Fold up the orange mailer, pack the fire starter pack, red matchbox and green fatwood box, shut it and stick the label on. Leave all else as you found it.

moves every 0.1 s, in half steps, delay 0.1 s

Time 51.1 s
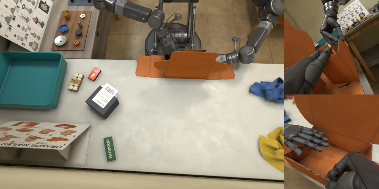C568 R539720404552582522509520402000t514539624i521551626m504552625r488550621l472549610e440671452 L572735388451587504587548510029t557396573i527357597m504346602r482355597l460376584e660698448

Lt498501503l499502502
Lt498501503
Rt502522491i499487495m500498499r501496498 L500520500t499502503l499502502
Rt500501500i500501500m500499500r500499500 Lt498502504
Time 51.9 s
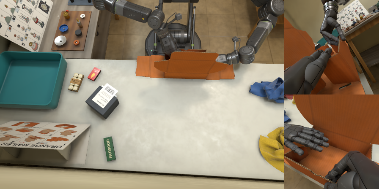C568 R539720404552582522509520402002t515536625i521553626m504554625r488552622l473551610e440671452 L572735388452587505587548510030t555396574i527357597m504346602r482355597l460378586e660698448

Rt500492499i500513499m500508500r500510500l500510500 Ll500501502
Rt500487500i500519497m500513500r500510500l499517500
Rt500484500i500522496m500514500r500514500l499519500 Ll500502502
Rt500483500i500519499m500515500r500515500l500516500 Ll499502502
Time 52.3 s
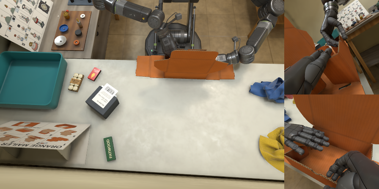C568 R539721405552582522510520403029t514525624i521570624m504566625r488563622l472567610e440671452 L572735388452587504587548510030t555396575i527357597m504346602r482355597l460376584e660698448

Rt500482500i500515501m500517500r500518500l500519500 Ll499503503
Rt501488500m500515500l501513500 Lt499500501l499502501
Rt501494500r500512500
Rl501504499 Lt500500501l498501500
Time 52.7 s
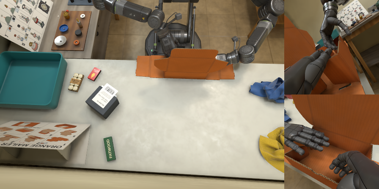C568 R539720405552582522510520403061t515508624i521585625m504584625r488582622l472585610e440671452 L572735388452587504587548509030t555396575i527357597m504346602r482355597l461378587e660698448

hold
Ll497501499
R500496502488502501500 Lt500501501l497501499
R498490508466508504500 Ll497500498
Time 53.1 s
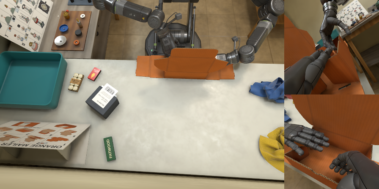C568 R539720404552583520509518402062t515508624i521585625m504585625r488586622l473588609e439671452 L572735388452587503587548509029t556396574i527357597m504346602r482355597l461378587e660698448

R493468510460510502500 Lt499501501l497500497
R484442509474506501500 Ll497499497
R454434496481512511500 Lt498500502l498499496
R409450489476526529500e470462536 Lt499501503l500500497
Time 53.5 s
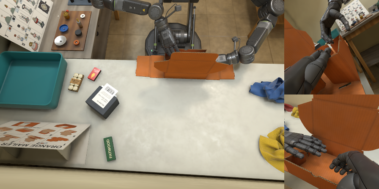C568 R535712405550587501503499400062t515508624i521585625m504585625r488586622l473588609e435670456 L572735388452587505587548511029t555395573i527357597m504346602r482355597l458377583e660698448

R372470475464542544500e468470538 Ll501501500
R356476464459548550500e474480533 Lt499502504l501500500
R347508478471550548500e472500538 Lt499502504l501499501
R337560517492552540500e467520552 Ll501500501
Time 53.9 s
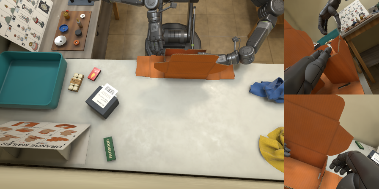C568 R509708398519593469479473406062t515508624i521585625m504585625r488586622l473588609e430666463 L572735388452587506587548511029t556396573i527357597m504346602r482355597l459376581e660698448

R349604552500556538500e476542539 Ll501501502
R387614564490558545500e509558489 Lt498502504l501501502
R435602554474548545500e539572452 Ll501501502
R476586531462528538500e549578443 Ll501501502
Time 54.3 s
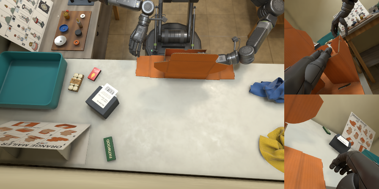C568 R485725407487593464458462418062t515508624i521585625m504585625r488586622l473588609e427672468 L572735388452587506587548511030t556396574i527357597m504346602r482355597l460376583e660698448

R494564496463508528500e540562460 Lt498501504l501501502
R500534456477494515500e523526477 Lt500502504l500501502
R495498438494492500500e500486498 Lt498501503l500502503
R489470450509496481500e475462521 Ll500501502
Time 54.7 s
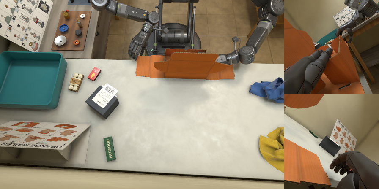C568 R483734402472581448461441429062t515508624i521585625m504585625r488586622l473588609e434682460 L572735388452587506587548511030t557397575i527357597m504346602r482355597l460376584e660697448

R485446473516494459500e449448559 Lt497501503l500502502
R485432487515488435500e427446602 Ll499502502
R491428490512480421500e427450626 Ll499502503
R502434492512476419500e442460621 Lt498501503l499502503
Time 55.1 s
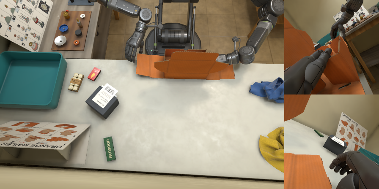C568 R481724398506589455449464422063t515507624i521585625m504585625r488586622l473588609e423672475 L572735388452587505587548511030t555396575i527357597m504346602r482355597l460377585e660697448

R515446489516474423500t500502500 Ll500502502
R529452486520470427500 Ll500503503
R547446481519462441500 Lt499501502l499501501
R569434478510454465500
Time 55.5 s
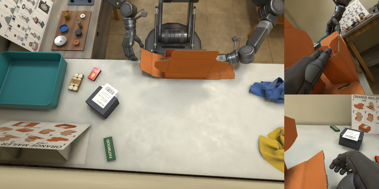C568 R488714397553580472457497410062t514508624i521585625m504585625r488586622l473588609e418668488 L572735388452587505587548511029t554396575i527357597m504346602r482355597l460378586e660698448

R587432477503458488500t501502501 Ll499500500
R597442481500474500500t502502501
R597458485502494506500t502501501e534474418
R592472489502510508500e545472411
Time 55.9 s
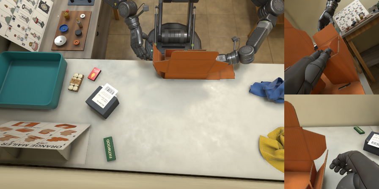C568 R505703393561578484474500403061t514509625i521585625m504585625r488586622l473588609e422664477 L572735388452587505587548511029t554396575i527357597m504346602r482355597l460377585e660698448

R590488489505528512500
R592504489507546514500t502500500
R585520487509562518500 Lt499501502
R565536486513570519500e633484369
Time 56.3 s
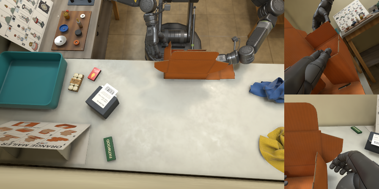C568 R521703391548584474451501413061t514509625i521585625m504585625r488586622l473588609e437660455 L572735388452587505587548511029t554396575i527357597m504346602r482355597l460377585e660697448

R543552488519574519500t503500499e636492389
R525566489527572517500 Lt500501502l500502502
R511572489531568512500t502499499
R499566490534560508500t501499500 Lt499501502
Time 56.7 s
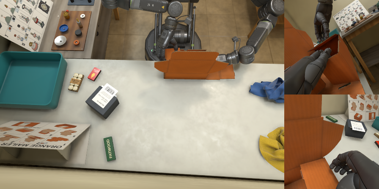C568 R526714389526592470417505444061t517509624i521585625m504585625r488586622l473588609e460660437 L572735388452587505587548511029t554395574i527357597m504346602r482355597l460378585e660698448

R494548492528544506500t500499500 Lt498501502
R494538498518524503500
Rt499501501i500497501 Lt499501502
Rt498501501
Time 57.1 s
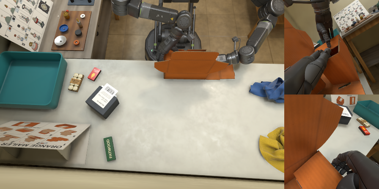C568 R525720388518596477407509463064t517507624i521586625m504585625r488586622l473588609e467664434 L572735388452587505587548511029t553395574i527357597m504346602r482355597l460378585e660698448

Rt498502501
R500504500t498504500i501500500m500497500r500497500l500497500
R506510494502504506500i500501500m500495501r500495500l500495500 Lt498501503
R509518489505510510500l500495500
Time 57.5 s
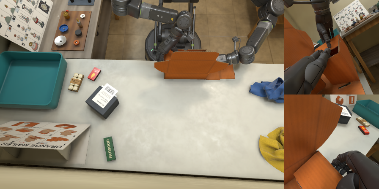C568 R525721388517596477407508464061t515508625i521586626m504583625r488584622l473585609e468664434 L572735388452587505587548511029t553395574i527357597m504346602r482355597l460378585e660698448

R505524484t500504500i500501500m500495500r500495500l500495500
R497526482502504504500t500504500i500501500m500499500r500495500l500495500e516506495
R493526482500500502500t501507500i500496500m500497499r500498500l500499500
R491522482498500502500t501516499i500492500m500495499
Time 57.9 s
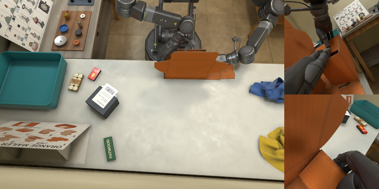C568 R526725385513597479405505468058t514511625i521587626m504581625r488578622l473579609e472665432 L573735388452587505587548511029t552395574i527357597m504346602r482355597l460378585e660697448

R491518486496500504500t501509499i500496500m500497499l500502500
R491512486494500506500i500496500m500496500r500498500l500498500 Ll499501501
R493508488490500509500t500504499i500494499m500495500r500495500l500495500
R493506490489500511500i500496500
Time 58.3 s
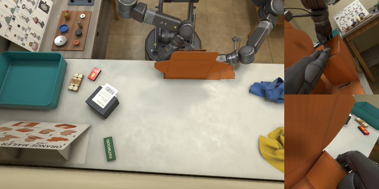C568 R524727382509596475405501468046t515518624i521581625m504576625r488577622l473578609e473667432 L573735388452587505587548511029t552395574i527357597m504346602r482355597l460378585e660697448

R492504494487500511500t500506500i500497500r500496500l500496500
R494502494487500513500t501508500i500497500m500497500r500497500l500497500
R494500496485500515500i500496500m500497500r500497500 Ll500501502
R494498498485498515500t501507499i500496500m500496500r500497500l500497500
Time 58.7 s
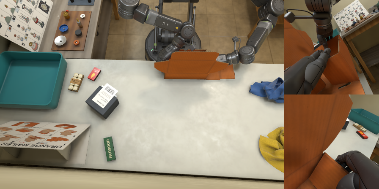C568 R523728381502594467406490468037t515522624i521577625m504571625r488572622l473574609e476667431 L573735388452587505587548511029t552395574i527357597m504346602r482355597l460377585e660697448

R492498502485498515500t501507499i500496500m500496500r500496500l500497500 Ll500501501
Rt500508499i500496500m500496500l500496500 Lt498501503
Rt500509499i500496500m500497500r500497500l500497500
R498500500498500502500t500510498i500495499m500496499r500497500l500497500
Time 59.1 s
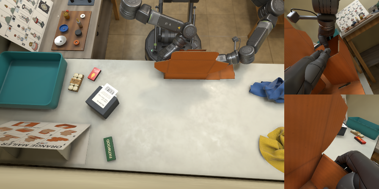C568 R522728381496592461407482468028t515526624i521572625m504567625r488568622l473570609e477667431 L573735388452587505587548511029t552395574i527357597m504346602r482355597l460378585e660697448

Rt501511498i500495499m500496500r500496500l500497500 Ll499501501
R498498500500500500500t501510498i500494499m500496500l500496500
R500498500t500509498i500493499m500496500r500497500 Ll499501502
Rt500509497i500491498m500495498r500497500l500497500
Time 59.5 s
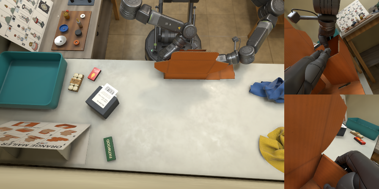C568 R522728381495592460407481468018t516533623i521570625m504563625r488564622l472566609e477667431 L572735388452587505587548511029t553395574i527357597m504346602r482355597l460377585e660697448

R498498500t500510497i500490498m501494498l500497500 L498498500500500500500l500501502
Rt500509497i500490498m501494498r500498500 L500500500t498501502l500501501
R500498502t500508498i500490498m500494499 Ll500501501
Rt501508498i500491498m500495499r500498500l500498500 Ll500501501
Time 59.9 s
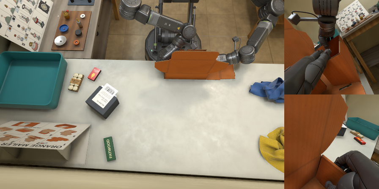C568 R521728380495592461407481468008t515539621i521565624m504559624r488561622l472563609e477667431 L572734388451587505587548510030t551396576i527357597m504346602r482355597l460378586e660697448

Rt501509497i500490497m500494498r500498500 Lt499500500l499500500
Rt501510497i500490497m500494498r500497500l500498500 Lt500499500
Rt501511496i499488497m500494498l500498500
R504498504498500502500t501513496m500494498r500498500 Lt500499499l500499499
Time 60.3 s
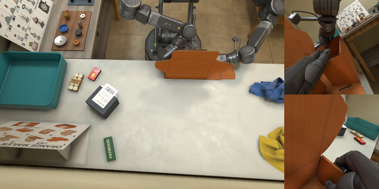C568 R521728380495592461407481468005t516540622i521564624m504557624r488558622l472561609e477667431 L573734388451587505587548510029t552396576i527357597m504346602r482355597l459378586e660697448

R504498506494500504500t502514495i499487496m501493497r500498500l500498500 Lt499500499l500499499
R504500508490498509500t502516494i500486495m501492497l500498500 Lt498499499l501499499
R500500508489498511500t502517493i500485495m501491497r500498500l500498500 Lt501501500l501499499
R498500508489498511500t501518492i500484494m500490496 Ll501500499
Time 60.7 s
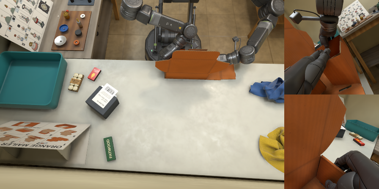C568 R522728381491589456408476469004t516541622i521564625m504556625r488556622l472558609e479667430 L573734388451587505587548510028t551395574i527357597m504346602r482355597l460376585e660697448

R496498508489498511500t501519492i499483494l500499500 Ll500500499
R496498506492498508500t501521491i499482494m501490496r500499500l500499500 Ll500500499
R496500504494498506500t501522490 L498504502l499500498
Rt501524489i500481493m501490495r500498500l500499500
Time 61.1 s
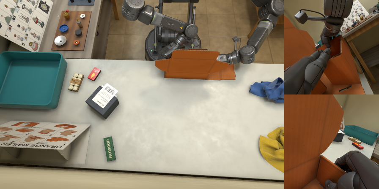C568 R522728382487586451410469469004t517540622i520563625m505555625r488555622l472557609e480668430 L573734388451587505587548510029t552395574i527357597m504346602r482355597l461378586e660697448

Rt501523489m500489495l500499500 Ll499499497
Rt500521491i500483494m500490495 Ll499499496
Rt500519492i501484494m501491496 Ll499498495
Rt499517493i501485495 Ll500498495
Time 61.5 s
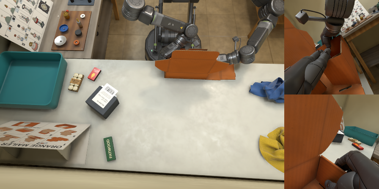C568 R522728382487586451410468469003t517540623i520563625m504555625r488553622l472556609e480668430 L573734388451587505587548510029t552395574i527357597m504346602r482355597l460377584e660697448

Rt499515494i500486495m500492496 Ll501500500
Rt498514494i499487495 Ll500499501
Rt498513495m500493496
Ri500488496 Ll500501502
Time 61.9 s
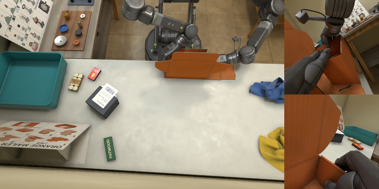C568 R521728382487586451410468469004t517540623i520562625m504554625r488553622l472556609e480668430 L573734388451587506587548511029t552395574i527357597m504346602r482355597l460375583e660697448

Rt498513495
Ll500501501
R498500502t497511496i500489496m500494497 L498494502l500501500
R498504502t497509497i500490497 L498482502
R498508502t496508497 L502472502
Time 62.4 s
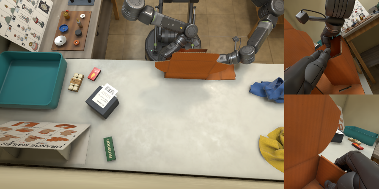C568 R521728382487586451410468470004t517539623i521563625m504554624r488553622l472556609e480668430 L573733388451587506587548511029t552396574i527357597m504346602r482355597l460378585e660697448

R498510502t496507498i500491497 L508466500
R498516502m501495498 L516470499t501499500l500500501
R498520502t496506498 L520476499t502500500
R498526502i500492497 L516486499t503500500
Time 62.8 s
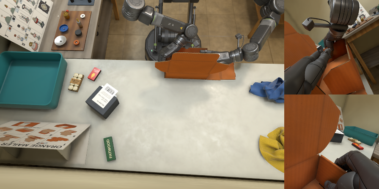C568 R521728382486585450410468470005t517539623i521563625m504554624r488553622l472556609e480669430 L575728388451587505587548511029t554396575i527357597m504346602r482355597l460377585e662695449

R498530502 L508492500
R498532502 Ll500500499
R498536502t499508497i499493498m500497499
R498536500e508514500
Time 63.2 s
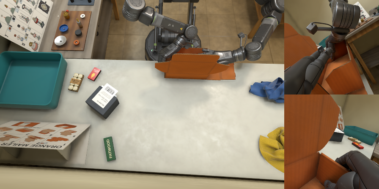C568 R521730382486586451410468470004t518540623i521563625m504555625r488553622l472556609e481670430 L577727388451587505587548511030t556396575i527357597m504346602r482355597l460378585e662694449

R498534500
R496532500 Ll500500501
hold
Ll500500501
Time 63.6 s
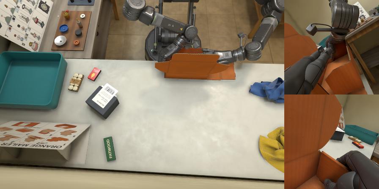C568 R522731382487587453410469469003t520541622i520563625m504555625r488553622l471556609e481669430 L577727388451587505587548511030t556396575i527357597m504346602r482355597l460377585e662694449

hold
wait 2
Ll500500499
L496498496
L496500494
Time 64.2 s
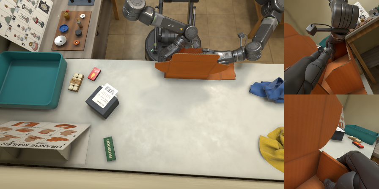C568 R522731382487587453410469469003t520541622i520563625m504555625r488553622l471556609e481669430 L577727388451587505587548511030t556396575i527357597m504346602r482355597l460378585e662694449

hold
hold
hold
R496534498
R496540498
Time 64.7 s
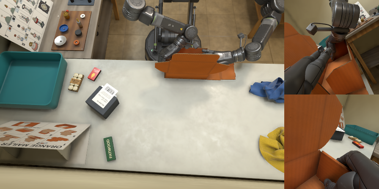C568 R522731382487587453410469469003t520541622i520563625m504555625r488553622l471556609e481669430 L576727388451587505587548510030t556396575i527357597m504346602r482355597l460377585e662694449

hold
hold
hold
hold
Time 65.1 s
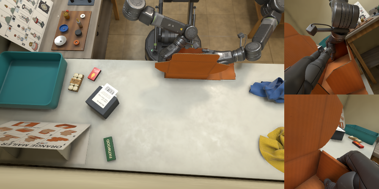C568 R522731382487588454410470468003t521542622i520563625m504555625r488553622l471556609e481669430 L576727388451587505587548510030t556396575i527357597m504346602r482355597l460377585e662694449

hold
R496514498t498503499i500496499m500498499l501500500 L525478509506492498500
R496494498t499500500i500499500m500499500l501500500 L549456521512482495500
R496484498t500499500i500501500m500501500r500501500l500501500 L557442525514464495500e573446558
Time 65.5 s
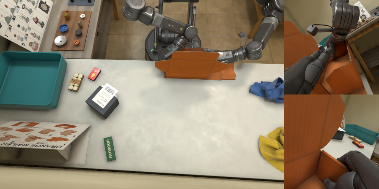C568 R522731382487588454410470468004t521541622i520564625m504556625r488553622l471556609e480669430 L581724389452588506587546517030t556396575i527357597m504346602r482355597l460377585e666692452

R498476500t500499500i500502500m500502500r500502500l500502500 L544446528512450495500
R498464504496500498500t500499500i500503500m500503500r500503500l500503500e492476502 L531452526510442495500
R498454506506498494500t500498500i500503500m500503500r500504500l500504500e484468505 L525456525508440496500
R496442506513496489500t497488501i500508500m500512500r500509499l501513500e472460507 L519460519506442496500
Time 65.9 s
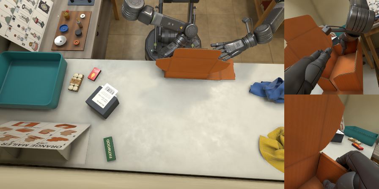C568 R521725382488587453410470468009t521539622i520567625m504559625r488556622l471559609e479665430 L588715393455589496577541549030t556396575i527357597m504346602r482355597l460377585e679680464

R494436508521494485500t496482502i500513500m500517500r500520500l502515501e463458512 L515466515506446496500
R494430506525494483500t496478502i500517500m500515500r500523500l500518501e461456514 L511468513506450498500
R494432508529492480500t497478501i501518500m500519500r500518501l500521500e463446518 L511468515506452498500
R495438510531486484500t498484500i501511500m500514500r500514500l501514499e465442520 L513468515506450498500e509496522
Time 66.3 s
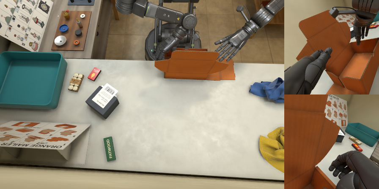C568 R521713384499594467409486461050t516516625i520585625m504577626r488580622l471581611e472657433 L591709395461591484557537573030t556396575i527357597m504346602r482355597l460377585e683673472

R499448524528458493500i500504500e451444529 L515464515506446496500
R506462538524424503500i500499500l501502499e436462535 L515464513504444496500
R510474544519402509500i500498500e422476542 L510472507502460498500
R514478539513396513500i500498500e426496540
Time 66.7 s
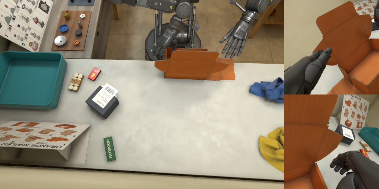C568 R522705390509599485432495426066t515507624i521588625m504587625r488587622l473585610e460648440 L594703397469592475531535589030t556396575i527357597m504346602r482355597l460377585e684673473

R520484529507396516500e438506535
R525490521501396518500e446506533
R527492513497396518500e450504533
R525494511493394518500e458508530
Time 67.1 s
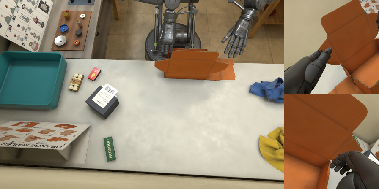C568 R527703394504600493495493400066t515506624i521587625m504587625r488587622l473586610e450649446 L595703397469592475529534589030t556396575i527357597m504346602r482355597l460377585e684673473

R524496507491394519500e463510526
R524500505489396519500e473510519
R524502499487398519500e485510511 L498498502
R526504499487400517500e496508502
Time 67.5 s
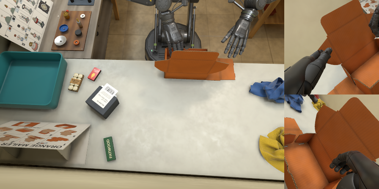C568 R532702395498599487560491421066t515506624i521587625m504587625r488588622l473586610e444650450 L595702397469592475530534589030t556396575i527357597m504346602r482355597l460377585e684673473

R524512495489404517500
R524516493489406517500
R519542479491420515500
R514574463493438510500
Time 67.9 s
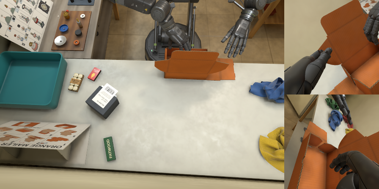C568 R536706393497598479595496469066t515506624i521587625m504587625r488588622l473586610e446654447 L595702397469592475530534589030t556396575i527357597m504346602r482355597l460377585e684673473

R506608454494460506500
R502624454e529574474
R498612470e521558483
R497582486e514540491
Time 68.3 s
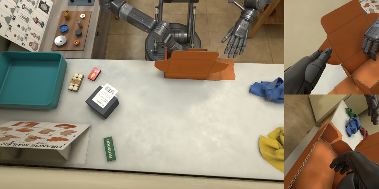C568 R537727384499597477599498486066t515506624i521587625m504587625r488588622l473586610e452667442 L595703397469592475530534589030t556396575i527357597m504346602r482355597l460377585e684672473

R498552498e506528498
R498532500e504518500
R496526504
hold
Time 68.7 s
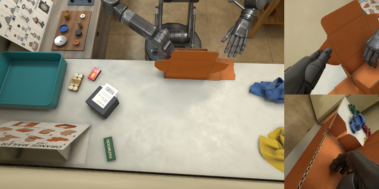C568 R538732384499597475599498485067t514505624i520587625m504587625r488588622l473586610e453670441 L595702398469592475530534589030t556396575i527357597m504346602r482355597l460377585e684672473

hold
hold
Rt501503501i502501500
Lm500500499
Rt502503501 Lt512510505i499505506m500503503r500500501
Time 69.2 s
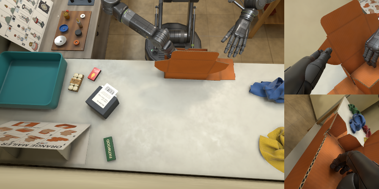C568 R538732384498597475599498485067t514505624i520587625m504587625r488588622l473586610e453670441 L595703398469592475530534589030t556396575i527357597m504346602r482355597l460377585e684672473

Rt502504501 Lt523536522i497515515m500511510r501506507l501501502
Lt512565539i495530523m500527518r503519516l504505507
Ri502501501 Lt476587544i496530520m500539519r504523518l508511512
Lt445583530m500531513r504529516l509513513
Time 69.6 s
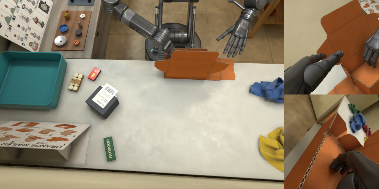C568 R538732384498597475599498485067t515505625i521587625m504587625r488588622l473586610e453670441 L595702398469592475530534589054t576441604i523378616m504366617r484367609l462380589e684672473

Lt450551512i499511505m500518505r503522510l508513511
Rt502504500 Lt469528499m500509501
Lt491512497l502505503
Rt501503500i501502500 Lt493506498r500501500l501501501
